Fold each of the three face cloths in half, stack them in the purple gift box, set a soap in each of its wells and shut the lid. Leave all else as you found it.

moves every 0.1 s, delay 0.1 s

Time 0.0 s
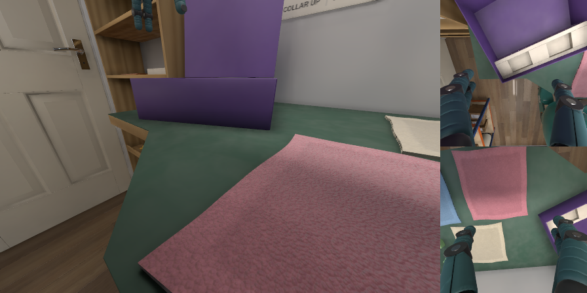C524 R533466293499600500427500569126t500425646i512574647m488574647e589419245 L468468346500600499573499432126t500575645i512426647m488426647e402437327 E543525

hold
R500498500e501503502 L500498500
R500492500e501505505 L500492500e501498502
R500485500501500500500e500501506 L499485500e501493502
R499479500e499496505 L499478499501500500500e501487502
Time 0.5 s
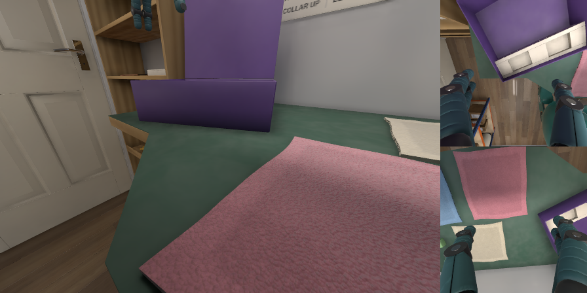C524 R533465293499600500427499569126t500425646i512574647m488574647e589423246 L467468346501600499573499432126t500575645i512426647m488426647e402438327 E543525

R499473499e497491504 L499473499501500500500e501481501
R500473499500500499500e496487502 L500473499e501478500
R500476500e496485501 L500475500500500500500e500477498
R499479500e496485499 L500478500e498477497
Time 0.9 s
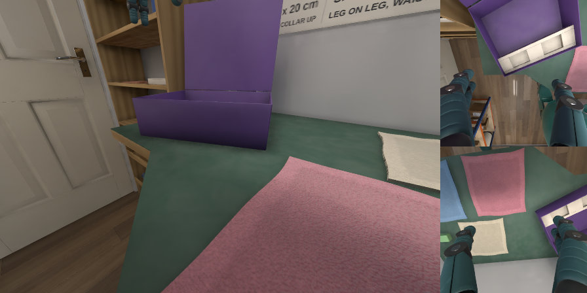C524 R532463292500600501427500568126t500425646i512574647m488574647e586427246 L467466345501600500573499432126t500575645i512426647m488426647e402439326 E543525

R499480500e497484498 L499480500501500500500e498477496
R500480500501500500500e496484497 L499480499e497477496
R500481499e497484496 L499481499e497476495
R500481499e495483496 L500480500500500499500e497474494
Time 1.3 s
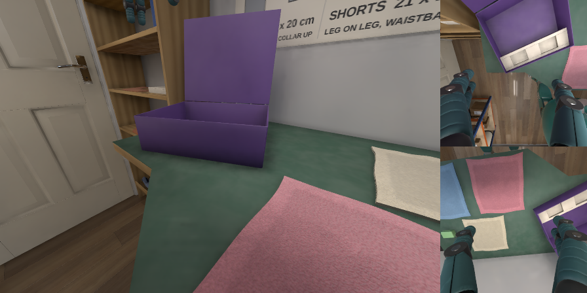C524 R531464290500600502427499569126t500425646i512574647m488574647e584430244 L465467344501600501573500431126t500575645i512426647m488426647e400438324 E543525

R499482500e494483495 L500482500e496472493
R499481500e493483494 L500482500e496469492
R500480500e492483493 L499480500e497465490
R500481500e491484492 L499481500e497461487
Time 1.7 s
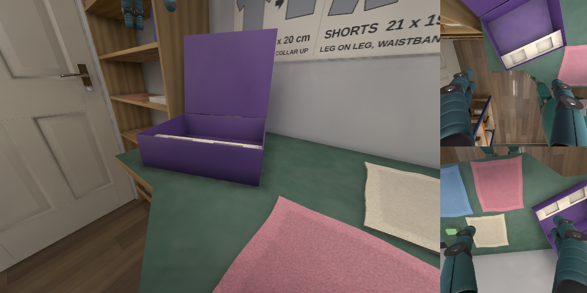C524 R530467289501600502427499568126t500425646i512574647m488574647e580434241 L464470343502600501573499431126t500575645i512426647m488426647e398436319 E543525

R501485501e489486491 L500484500500500501500e499455483
R501491501499500501500e489491490 L501491501e502452481
R503500502e493503496 L502499503499500501500e504467487
R502504502499500501500e498508501 L501504503499499501500e504486495
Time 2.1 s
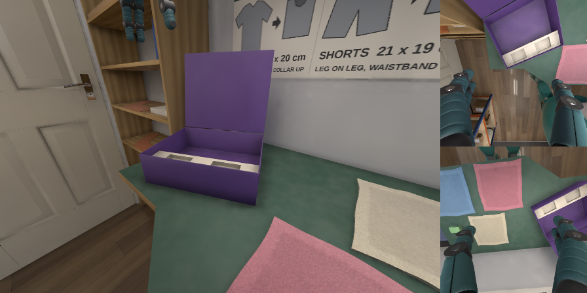C524 R530474289500600501427499568126t500425646i512574647m488574647e576442237 L464477343501600500573499431126t500575645i512426647m488426647e398430311 E543525

hold
hold
R499495499
hold
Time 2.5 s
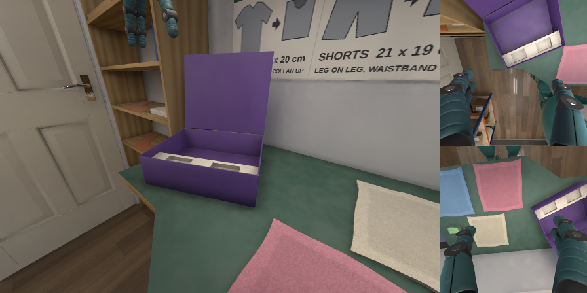C524 R530475290499600500427499568126t500425646i512574647m488574647e576443237 L465478343500600499573499432126t500575645i512426647m488426647e398429311 E543525

E490500
E465500
L500499500 E431499
E400499
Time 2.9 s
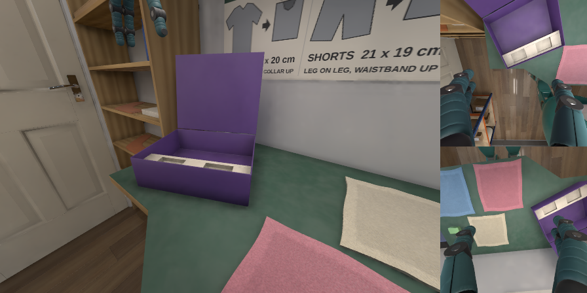C524 R523475293499600500419499559126t500425646i512574647m488574647e575443247 L451477338500600499581499441126t500575645i512426647m488426647e389429299 E536525

E381498
E379498
E395499
E427499
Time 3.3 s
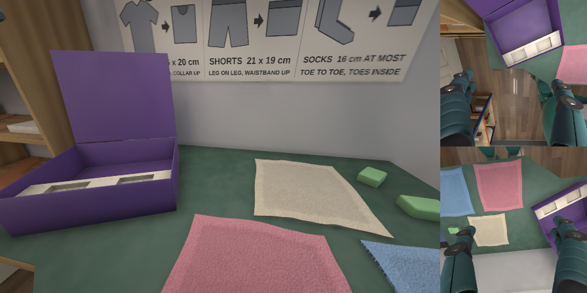C523 R490475297499600500401499514126t500425646i512574647m488574647e557443281 L405478302501600500599499487126t500575645i512426647m488426647e370429238 E508524

hold
hold
hold
hold
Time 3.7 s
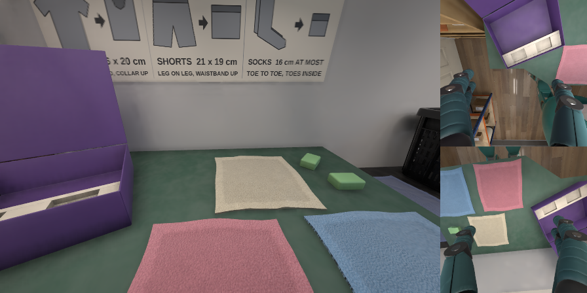C523 R481475295499600500400499500126t500425646i512574647m488574647e550443288 L396478289501600500600499501126t500575645i512426647m488426647e370429221 E500524

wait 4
L499500500
L496501499500499500500
L493503498500497500500
L492504498501496499500
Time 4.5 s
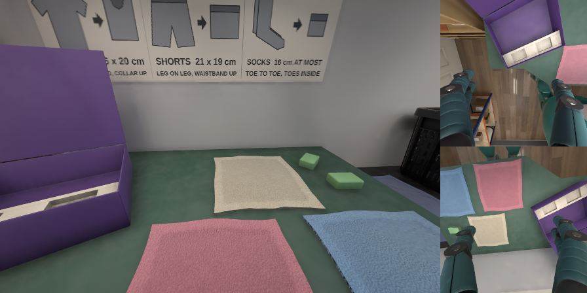C523 R481475295499600500400499500126t500425646i512574647m488574647e550443288 L395478289501600500600499502126t500575645i512426647m488426647e369430220 E500524

L491506497501495499500e495508493
L490507497501494499500e494509493
L489509498501494499500e492512493
L489513498501494498500e492516495
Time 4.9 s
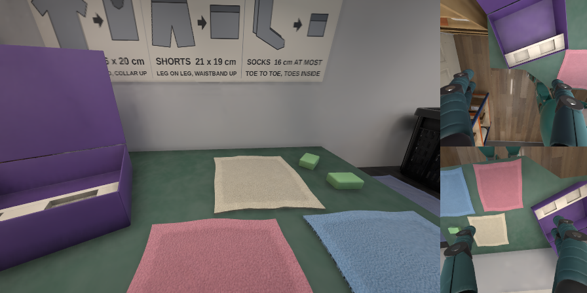C523 R481475295499600500400499500126t500425646i512574647m488574647e550443288 L391481288502600501600498510126t500575645i512426647m488426647e366435217 E500524

L491515498501494498500e491517495
L494517500501494497500e491519498
L498519502500495497500e490520501
L501521503500496497500e492523505
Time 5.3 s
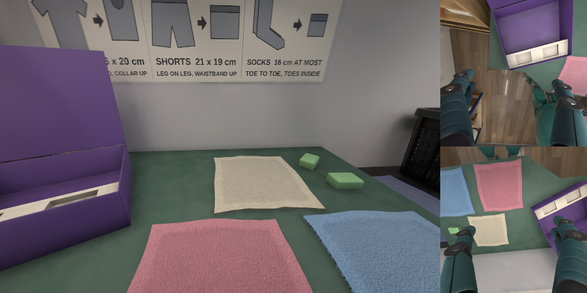C523 R480474295499600499400499500126t500425646i512574647m488574647e550444289 L388488287506600503598493518126t500575645i512426647m488426647e362442216 E500524

L506523505500496497500e492526508
L511525507499497497500e494525512
L515523509499499497500e497521517
L519522511499501498500e498520519
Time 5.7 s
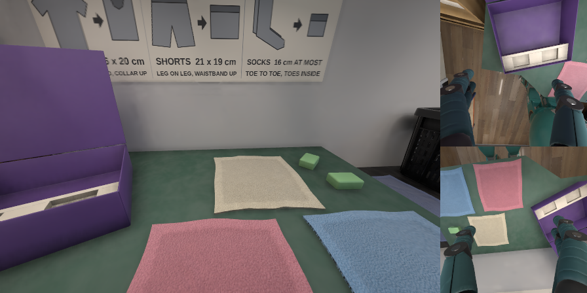C523 R481474295499600500400499500126t500425646i512574647m488574647e550443289 L393498290510599502597490522126t500575645i512426647m488426647e360453221 E500524

Re500501501 L523520512499502499500e501519522
L526519512499503499500e503516524
L528514512500503500500e505513525
L530515511499504501500e507512528
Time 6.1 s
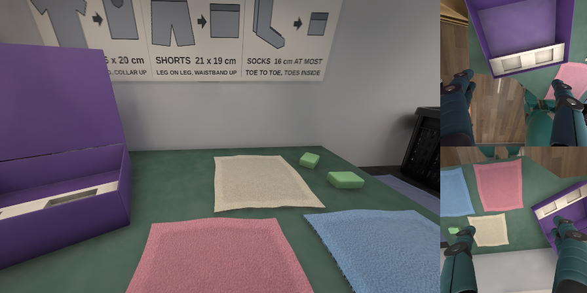C523 R480474295499600500400499500126t500425646i512574647m488574647e550443288 L403505295512599500598489519126t500575645i512426647m488426647e361460231 E500524

L530513511499505501500e508509527
L529507511501505502500e509504525
L528507508501505503500e510502524
L526507506500505503500e510500523
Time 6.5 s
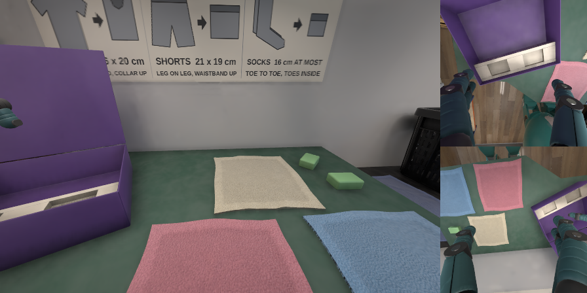C523 R480474295499600500400499500126t500425646i512574647m488574647e550444288 L416510299508600498599492511126t500575645i512426647m488426647e365463243 E500524

L522503506501505503500e510497520
L519504505501505503500e509498517
L516501504501504503500e508497514
L513501503501503503500e507497512
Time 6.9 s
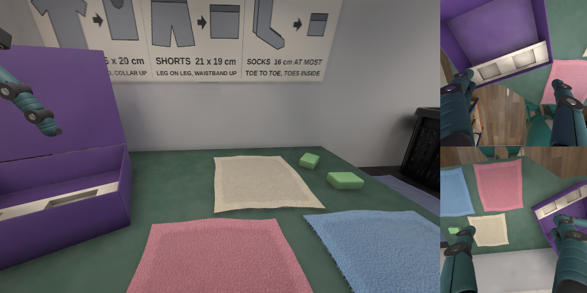C523 R481474295499600500400499500126t500425646i512574647m488574647e550443288 L425512302503600499600497504126t500575645i512426647m488426647e369462251 E500524

L510502502501502502500e505498509
L506500502e503498505
L503499501500501500500
hold
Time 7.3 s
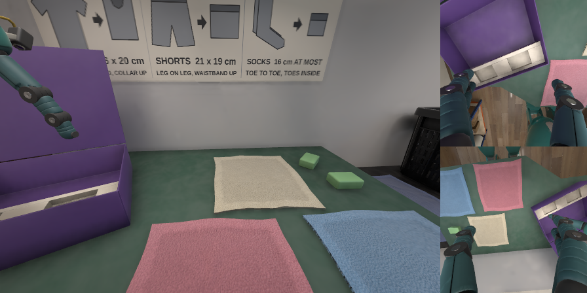C523 R481474295499600500400499500126t500425646i512574647m488574647e550443288 L428512302500600500600500501126t500575645i512426647m488426647e371461254 E500524

hold
hold
R507511504500494500500t500503500i500497500m500497500e511498500 L509503509500494500500t500497500i500503500m500503500
R515524508500487500500t500512500i500489500m500489500e523498501 L520507520500487500500t500488500i500512500m500512500
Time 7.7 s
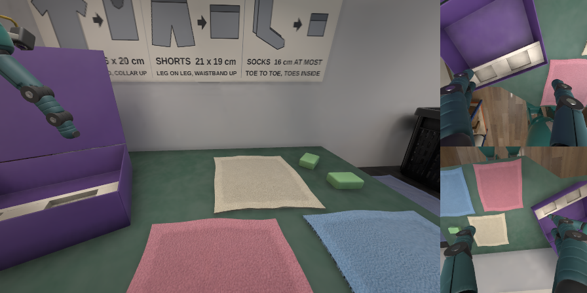C523 R481476295499600500400499497126t500426646i512573647m488573647e552443289 L430513304500600500600500504126t500574646i512427647m488427647e372462256 E500524

R524536512500481500500i500488500m500488500e532500501 L531510530500481500500t500488500i500512500m500512500
R528543515500478500500t500510499i500489499m500489499e534508502 L537511536500477500500t500490500i500511500m500511500
R529546516500476500500t500507499i500490499m500490499e532519502 L540511538501476500500t500493500i500511500m500511500
R529547517500475500500t500506500i500489500m500489500 L540512537501475500500t500494500i500511500m500511500
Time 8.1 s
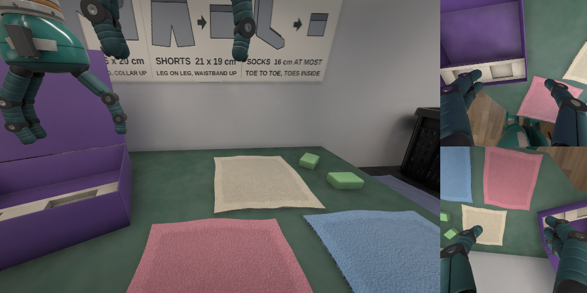C523 R493494301500600500406499466100t500440645i512557647m488557647e565447289 L445517318500600499594500535101t500560646i512442647m488442647e386468271 E500524

R529547517500475500500t500506500i500488500m500488500 L541512537501475500500t500495500i500511500m500511500
R528547517500475500500t500506500i500487500m500487500 L542513537500475500500t500494500i500511500m500511500
R526546518500476499500t500508500i500488500m500488500 L541512536501476499500t500493500i500511500m500511500
R524541517500478500500t500508500i500488500m500488500 L538510532501478500500t500492500i500511500m500511500
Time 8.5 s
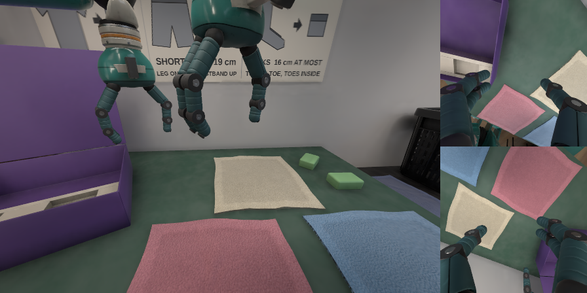C523 R505514308500600499424500434078t500447645i512543646m488543646e576460289 L463522333500600499575501566080t500553646i512456647m488456647e406472284 E500524

R519534513501482500500t500509500i500495500m500495500 L530508525501482500500t500491500i500511500m500511500
R514524509501487500500t500509500i500495500m500495500 L522506517501487500500t500491500i500505500m500505500
R506512505500493500500t500509500i500496500m500496500 L511503509t500491500i500504500m500504500
Rt500510500 L503501503t500491500
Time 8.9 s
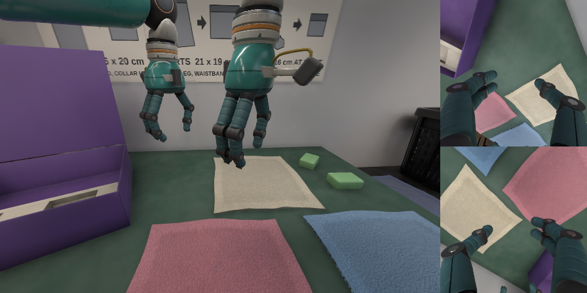C523 R511525313500600499439499421060t500458646i512535647m488535647e581467288 L473525341499600500560501580060t500542646i512465647m488465647e419472288 E500524

Rt500505499i500495499m500495499 Lt500499499i500504499m500504499
R500500500t500502500i500499500m500499500 Lt500492498i500509498m500509498
Rt500504500i500497500m500497500 L500501500500499500500t500498500i500501500m500501500
Rt500502500i500501500m500501500 Lt500491499i500504500m500504500 B499500495
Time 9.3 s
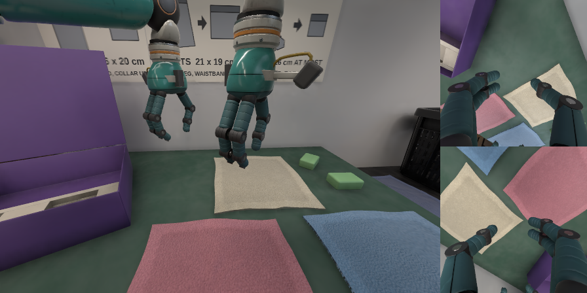C523 R511525313500600499439500421051t500464645i512532646m488532646e581467288 L473525342499600500560500580047t500535645i512471646m488471646e419472288 E500524

Rt500504500i500497500m500497500 Lt500499501i500496501m500496501 B498501485
Rt500500501i500501500m500501500 B498503474
Rt500499500 B497504463
Rt500499500 Lt500501500 B495504453
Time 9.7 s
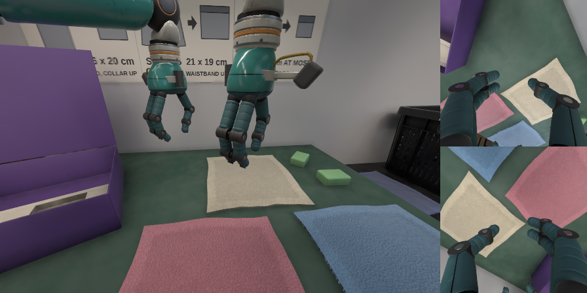C523 R511525313500600499439500421048t500466646i512532646m488532646e581467288 L473525342499600500560500580049t500534646i512468647m488468647e419472288 E500524

B494505445
B494505438
B493506431
B493507426
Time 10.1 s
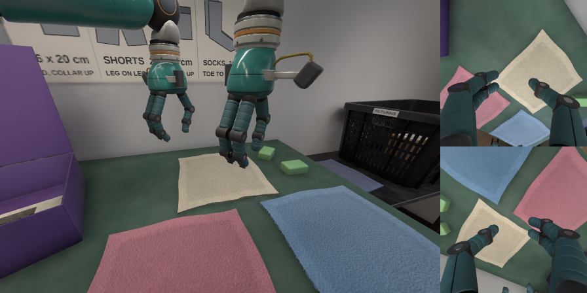C523 R511525313500600499439500421049t500466646i512532646m488532646e581467288 L473525342499600500560500580050t500534646i512467647m488467647e419472288 E500524

B492507422
B492507420
B492507420
B492508421
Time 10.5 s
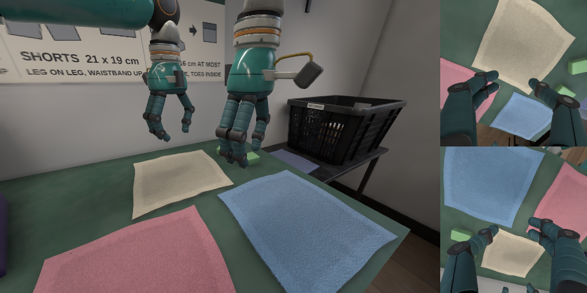C523 R511525313500600499439499421049t500466646i512532646m488532646e581467288 L473525342499600500560500580050t500534646i512467647m488467647e419472289 E500524

B492507424
B493507428
B494506434
B494505440
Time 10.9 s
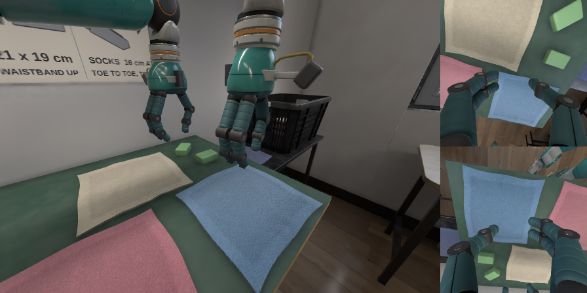C523 R511525313500600500439500421049t500466646i512532646m488532646e581467288 L473525342499600500560500580050t500534646i512467647m488467647e419472289 E500524

B495504447
B496504456
B497503467
B497502477
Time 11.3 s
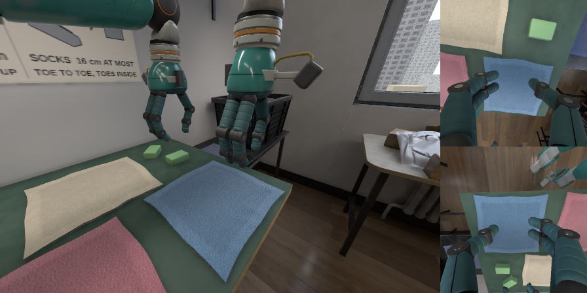C523 R511525313500600499439499421049t500466646i512532646m488532646e581467288 L473525342499600500560500580050t500534646i512467647m488467647e419472289 E500524

B498501488
hold
hold
hold
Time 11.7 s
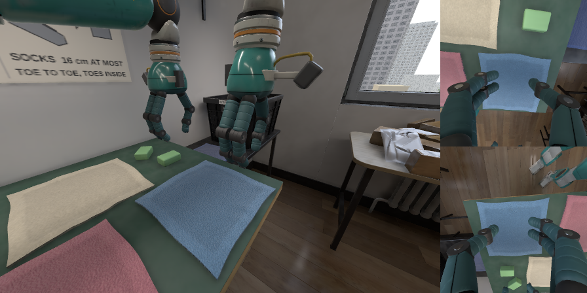C523 R511525313500600499439500421049t500466646i512532646m488532646e581467288 L473525342499600500560500580050t500534646i512467647m488467647e419472289 E500524

hold
hold
R500514500 L501514500
R500529500500501500500 L501529500500501500500
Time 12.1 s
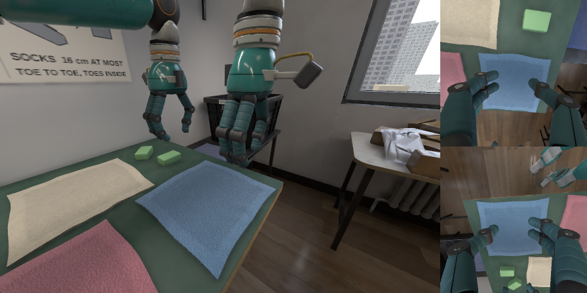C523 R511527313500600500439500421049t500466646i512532646m488532646e581468288 L473527342499600500560500580050t500534646i512467647m488467647e419473288 E500524

R499542499 L502542500500502500500
R499545500501501500500 L502545501500502500500
R499547499 L502547500500502500500
R499543499500501501500 L501543499500502500500
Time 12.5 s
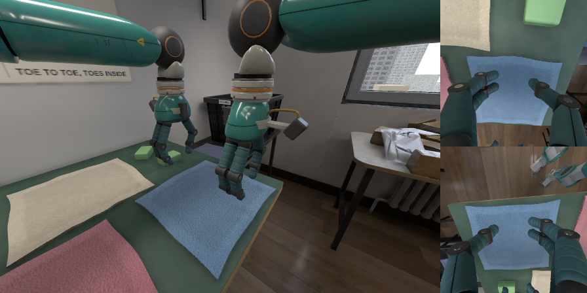C523 R511546313501600500438500422049t500466646i512532646m488532646e580478287 L474546342500600500562500579050t500534646i512467647m488467647e422483287 E500524

R499533500500501501500 L500532500
R500523500 L500524500
R500517500 L500518500
R500514500 L500514499
